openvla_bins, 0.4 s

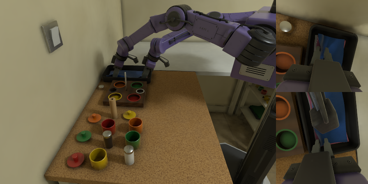R 39 -102 1059, -33 67 66, 11 -67 73, 17. L -137 -111 1079, -33 67 66, 11 -67 73, 17. Base. Camera 532, -3 -84 -55

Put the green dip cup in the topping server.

128 126 124 128 128 128 46 128 126 125 128 128 127 46 128 128 128
